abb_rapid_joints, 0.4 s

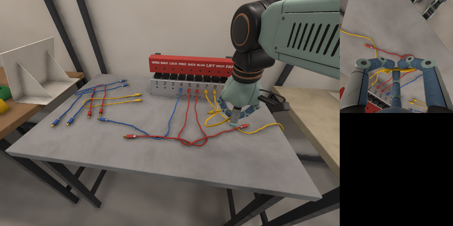R joints -19 -6 89 -14 80 -83, 423 75 1027, 12 -13 -98, -21 96 -16, 8, tips 0 -12 132, 11 5 133, -11 6 132. Torso joints 66. Base. Camera 93 222 1318, 75 11 -66, 14 -99 0
MoveAbsJ [-18.7,-6.2,89.5,-13.9,79.7,-82.8], vmax, fine, tool0;
g_MoveTo 8.3;
Set_thumb [0.0,-12.5,132.2];
Set_index [10.6,5.4,132.6];
Set_middle [-10.6,5.8,132.5];
Set_torso [66.0];
Set_base [0.0,0.0,0.0];

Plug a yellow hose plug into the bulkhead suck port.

MoveAbsJ [-14.7,-6.8,92.0,-11.2,80.2,-69.7], vmax, fine, tool0;
g_MoveTo 6.9;
Set_thumb [0.0,-12.3,131.9];
Set_index [9.6,6.1,132.4];
Set_middle [-9.3,5.4,132.1];
